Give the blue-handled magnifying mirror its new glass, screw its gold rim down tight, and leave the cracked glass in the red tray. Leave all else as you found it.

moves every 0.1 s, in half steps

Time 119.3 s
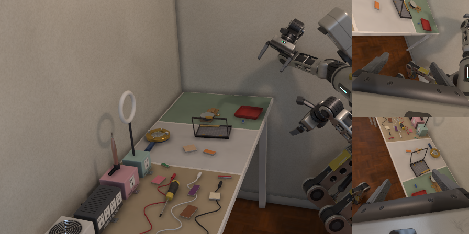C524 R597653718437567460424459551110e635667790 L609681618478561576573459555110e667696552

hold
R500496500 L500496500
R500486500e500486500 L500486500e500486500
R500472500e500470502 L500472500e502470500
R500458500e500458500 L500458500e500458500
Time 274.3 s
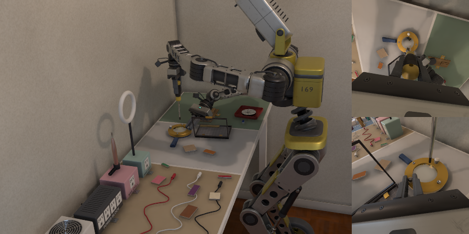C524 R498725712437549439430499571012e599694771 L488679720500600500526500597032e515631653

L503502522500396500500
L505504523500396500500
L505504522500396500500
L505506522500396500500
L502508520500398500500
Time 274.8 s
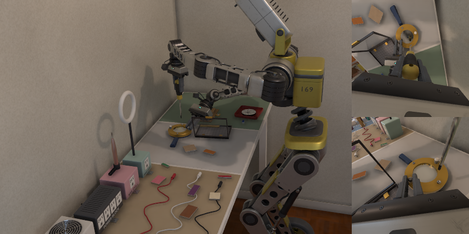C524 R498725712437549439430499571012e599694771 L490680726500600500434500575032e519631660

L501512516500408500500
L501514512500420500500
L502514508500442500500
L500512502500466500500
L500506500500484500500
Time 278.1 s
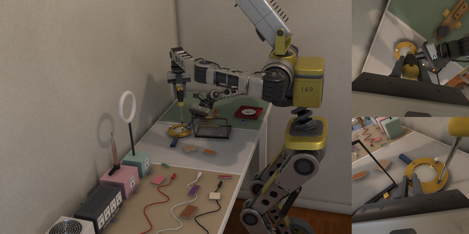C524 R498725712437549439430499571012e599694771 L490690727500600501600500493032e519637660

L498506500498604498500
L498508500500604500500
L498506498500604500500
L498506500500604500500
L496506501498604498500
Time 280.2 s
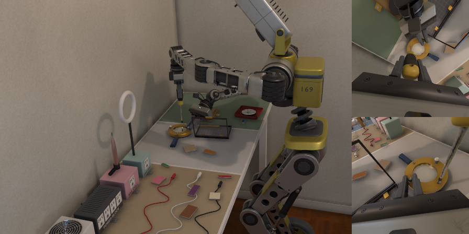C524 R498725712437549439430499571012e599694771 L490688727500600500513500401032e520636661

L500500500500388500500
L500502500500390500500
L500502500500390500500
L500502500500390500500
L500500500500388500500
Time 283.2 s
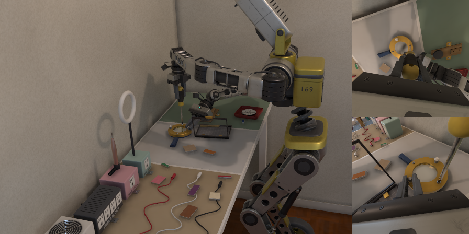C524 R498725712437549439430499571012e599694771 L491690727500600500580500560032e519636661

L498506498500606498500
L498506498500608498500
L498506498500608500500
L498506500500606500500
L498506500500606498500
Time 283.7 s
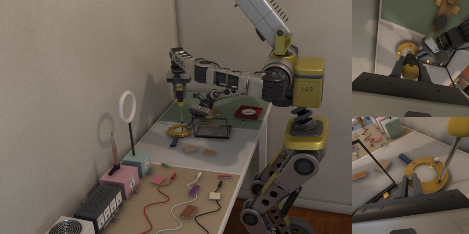C524 R498725712437549439430499571012e599694771 L490690727500600500594500467032e519637661

L498506500500606500500
L498506500500608500500
L498506500500608498500
L498506500500606498500
L498506500500606500500
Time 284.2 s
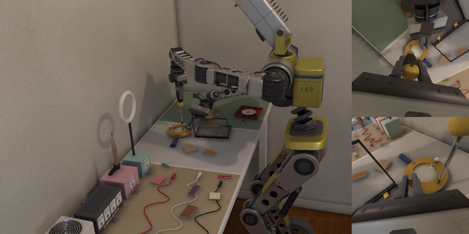C524 R498725712437549439430499571012e599694771 L490690727500600500525500403032e520637661

L498506500500608500500
L498506502500608500500
L498506502498600500500
L498506502498562500500
L498506500500524498500
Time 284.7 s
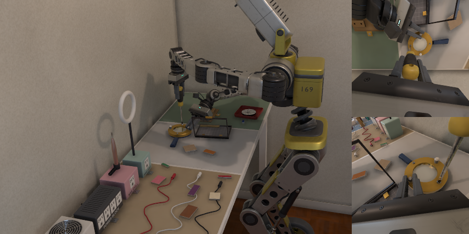C524 R498725712437549439430499571012e599694771 L490690727500600500444500417032e520637662

hold
L500506500500502500500
L500506500
hold
L498504500
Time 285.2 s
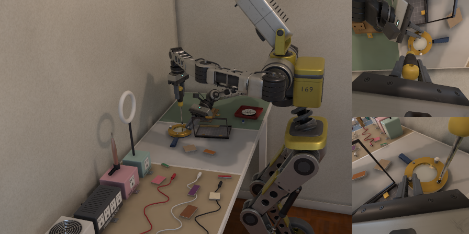C524 R498725712437549439430499571012e599694771 L490690727500600500442500418032e520637662

L498496500
L500490500500494500500
L500490500500454500500
L500496498500412500500
L500500498500394498500
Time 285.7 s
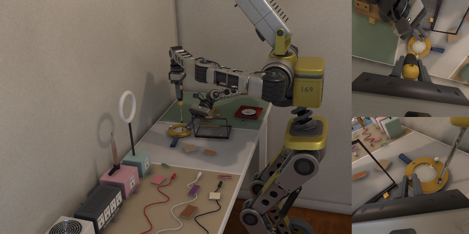C524 R498725712437549439430499571012e599694771 L490688727500600500483500402032e520636661

L500500500500390498500
L500500500500390500500
L500502500500390500500
L500502500500388500500
L500502500500388500500
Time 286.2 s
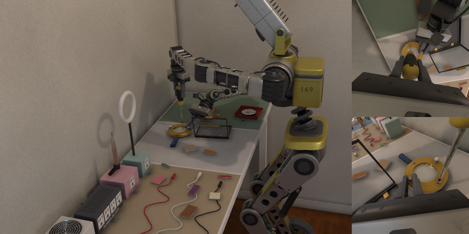C524 R498725712437549439430499571012e599694771 L490688727500600500576500435032e520636661

L500500500500390500500
L498500500500390500500
L500500500500388500500
L500502502500388500500
L498502502500390500500
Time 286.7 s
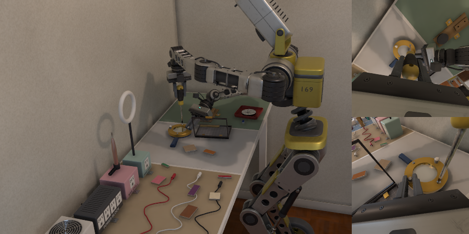C524 R498725712437549439430499571012e599694771 L491688727500600500594500533032e519636661

L500500502500390500500
L500500502500390500500
L498500502500388500500
L498500502500388500500
L498500502500390500500
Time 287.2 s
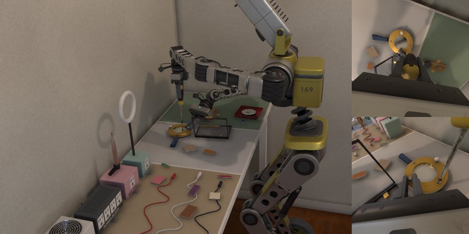C524 R498725712437549439430499571012e599694771 L491688727500600500519500598032e520635661

L498502502500390500500
L498502500500388500500
L498500500500388500500
L496502501500396500500
L498510500500422500500
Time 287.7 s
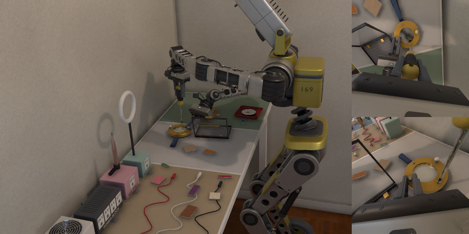C524 R498725712437549439430499571012e599694771 L490689727500600500428500569032e520635662

L498516500500460498500
L498512500500522498500
L500506500500576500500
L502506500500602500500
L500506500500606500500
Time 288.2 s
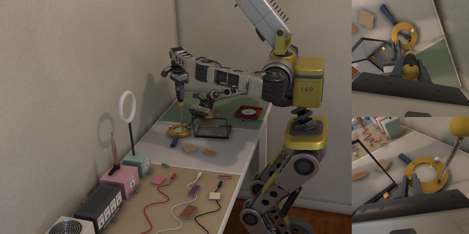C524 R498725712437549439430499571012e599694771 L490690727500600500466500594032e520636662

L500506500500606500500
L500506500500608498500
L500506500500608498500
L502506500500606500500
L500506498500606500500
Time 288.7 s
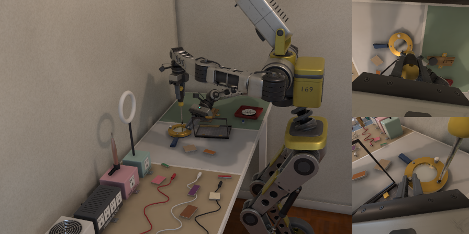C524 R498725712437549439430499571012e599694771 L491690727499600500559500581032e520636661

L500506498500608498500
L500506498500608498500
L500506498500606498500
L498506498500606498500
L498506500500608498500
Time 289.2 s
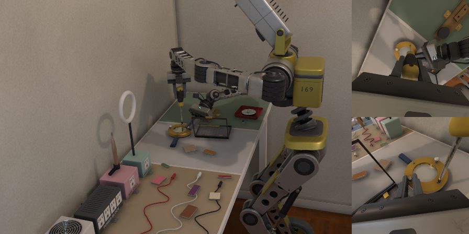C524 R498725712437549439430499571012e599694771 L490690727500600500600500496032e519637661

L500506500500608500500
L500506500500606500500
L498506498500606498500
L498506500500608498500
L498506500498608500500
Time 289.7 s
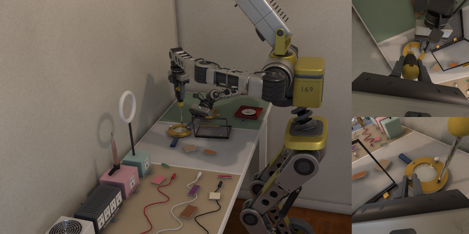C524 R498725712437549439430499571012e599694771 L490690727500600500552500415032e519637661

L498506500498606500500
L498506500500606498500
L498506500500608498500
L498506500500608500500
L498506502500600500500
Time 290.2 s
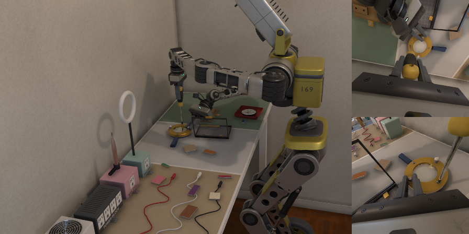C524 R498725712437549439430499571012e599694771 L490690727500600501458501409032e520637661

L498506502498562500500
L500506500498524500500
hold
hold
L498496500
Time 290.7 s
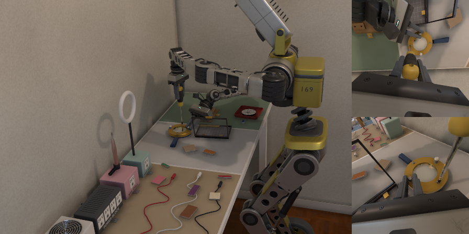C524 R498725712437549439430499571012e599694771 L490690727500600500442500418032e520637662

L498490500500494500500
L500490500500454500500
L500496498500414500500
L500500498500394500500
L500500498500390500500
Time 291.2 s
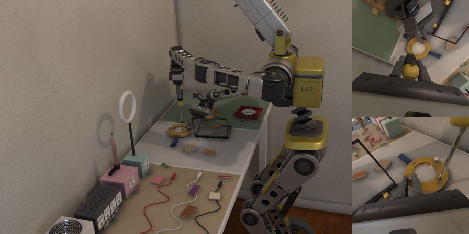C524 R498725712437549439430499571012e599694771 L490688727500600500503500400032e520636661

L500500500500390498500
L500500500500388498500
L500502500500388500500
L500502500500390502500
L500502500500390500500
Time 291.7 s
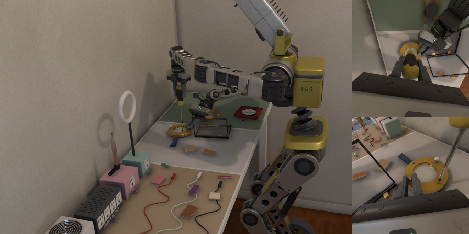C524 R498725712437549439430499571012e599694771 L490688727500600500588500452032e519636661

L500500500500388500500
L500500502500388500500
L500500502500390500500
L500502502500390500500
L500500502500388500500
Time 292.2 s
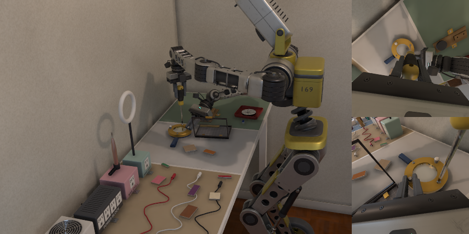C524 R498725712437549439430499571012e599694771 L491689727500600500585500552032e520636661

L498500502500388500500
L498500502500390500500
L498502502500390500500
L498500502500390500500
L498500500500390500500
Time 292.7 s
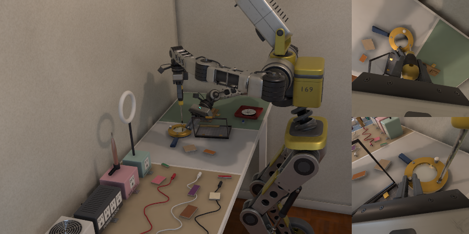C524 R498725712437549439430499571012e599694771 L491688727500600500498500600032e520635662

L498500500500388500500
L498502500500388500500
L498502502500394500500
L498508500500422500500
L498514500500462500500
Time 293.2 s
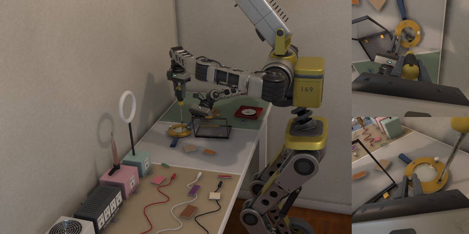C524 R498725712437549439430499571012e599694771 L490690727500600500422500563032e520635662

L498514500500522498500
L500508500500576500500
L502506500500600500500
L500506500500606498500
L500506500500608498500
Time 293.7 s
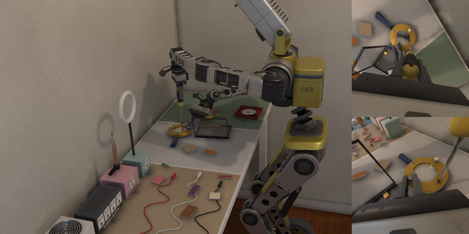C524 R498725712437549439430499571012e599694771 L490690727500600500485500599032e520636662

L502506500500608500500
L500506498500606500500
L500506498500606498500
L500506498500606498500
L500506498500606498500
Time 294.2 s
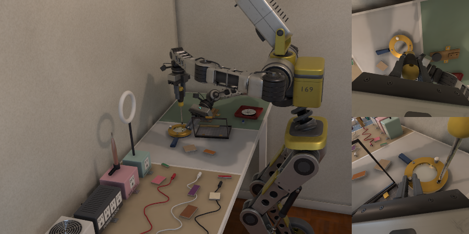C524 R498725712437549439430499571012e599694771 L491690727500600500567500575032e520636661

L500506498500608498500
L500506500500608498500
L500506500500606498500
L500506498500606500500
L500506498500608500500
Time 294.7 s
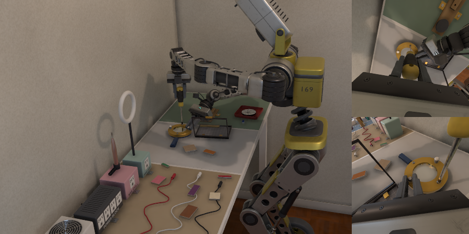C524 R498725712437549439430499571012e599694771 L491690727499600500597501476032e519637661

L498506498500608498500
L498506500498606498500
L498506500498606498500
L498506500500606498500
L498506500500606498500
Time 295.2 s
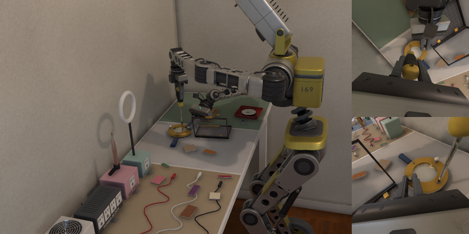C524 R498725712437549439430499571012e599694771 L490690727500600500535500406032e520637661

L498506500500608500500
L498506500500608500500
L498506500500606500500
L498506502500600500500
L498506502500564500500
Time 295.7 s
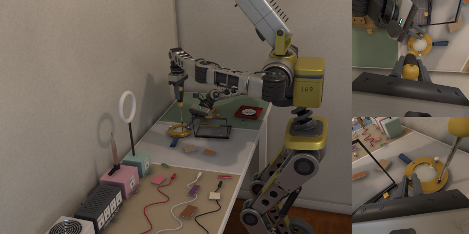C524 R498725712437549439430499571012e599694771 L490690727500600500446500416032e520637661

hold
hold
L500506500500502500500
hold
hold
L498496500
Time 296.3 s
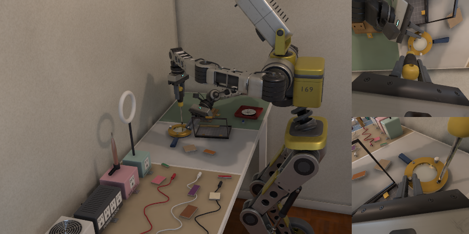C524 R498725712437549439430499571012e599694771 L490690727500600500443500418032e520637661

L498490500500494500500
L500490500500456500500
L500496500500414498500
L500500498500394498500
L500500498500390500500
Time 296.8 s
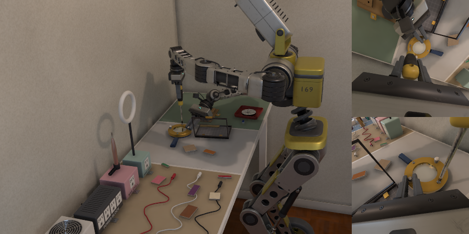C524 R498725712437549439430499571012e599694771 L490689727501600500492500400032e520636661

L500500500500388500500
L500500500500388500500
L500502500500388500500
L500502500500390500500
L500502500500390500500
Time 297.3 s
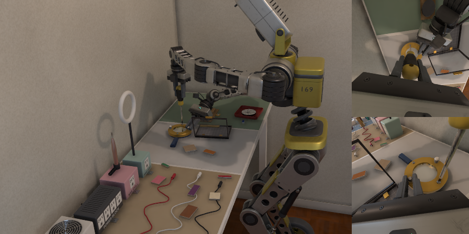C524 R498725712437549439430499571012e599694771 L490689727500600500582500443032e519636661

L500500500500388500500
L500500500500388500500
L500500502500390500500
L498500502500390500500
L498500502500390500500
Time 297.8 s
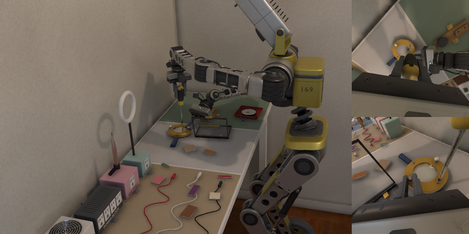C524 R498725712437549439430499571012e599694771 L491689727500600500590500543032e520636661

L500502502500388500500
L500502502500388500500
L498500502500390500500
L498500502500390500500
L498500502500388500500
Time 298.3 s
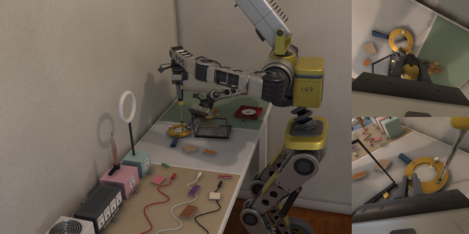C524 R498725712437549439430499571012e599694771 L491689727500600500509500600032e520635662

L498500500500388500500
L498502500500390500500
L496502501500396500500
L498508500500422500500
L498514500500460500500
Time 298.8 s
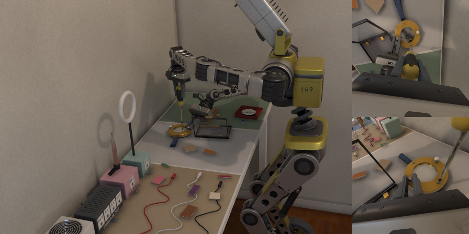C524 R498725712437549439430499571012e599694771 L490689727500600500425500566032e521636662

L498512500500522500500
L500506500500576500500
L500506500500600500500
L500506500500606498500
L500506500500608498500
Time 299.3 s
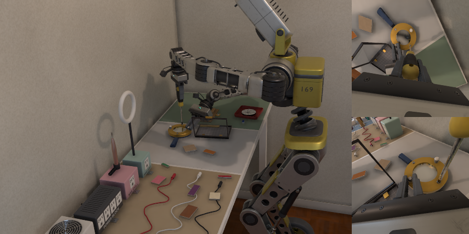C524 R498725712437549439430499571012e599694771 L490690727500600500475500597032e520636662

L502506500500608500500
L502506500500606500500
L500506498500606498500
L500506498500606498500
L500506498500606498500
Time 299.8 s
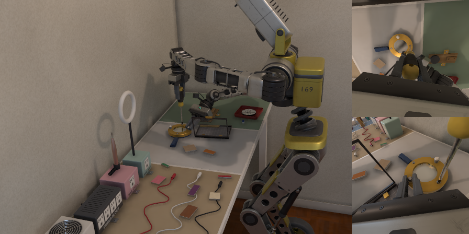C524 R498725712437549439430499571012e599694771 L491690727500600500566500575032e520636661

L500506498500608498500
L500506498500608498500
L500506498500606498500
L500506500500606500500
L500506500500608500500
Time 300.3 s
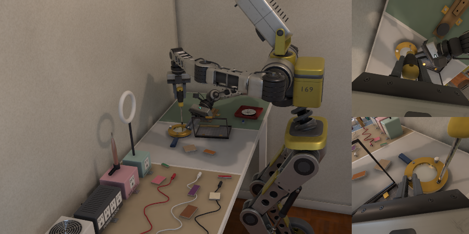C524 R498725712437549439430499571012e599694771 L490690727500600500599500486032e519637661

L498506500500608498500
L498506500500606498500
L498506500500606500500
L498506500500608500500
L498506500500608498500
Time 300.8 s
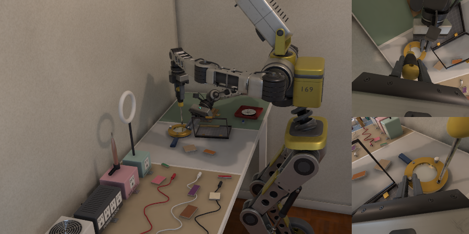C524 R498725712437549439430499571012e599694771 L490690727500600500552500415032e519637661

L498506500500606500500
L498506500500606500500
L498506502498608500500
L498506502498600500500
L498506500500562500500
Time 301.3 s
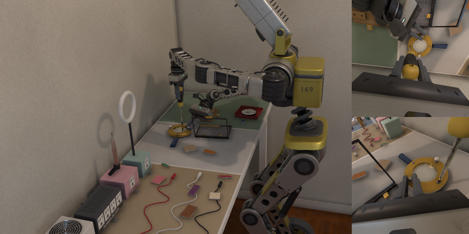C524 R498726712437549439430499571012e599695771 L490690727500600500451500413032e520637662

L498506500500524500500
hold
hold
L498496500
L498490500500494500500
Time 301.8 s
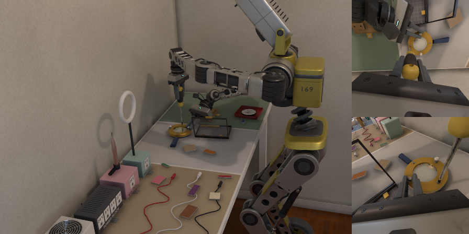C524 R498725712437549439430499571012e599695771 L490690727500600500442500418032e520637662

L500488500500456500500
L500496500500414500500
L500500498500394498500
L500502498500388498500
L500502500500388500500
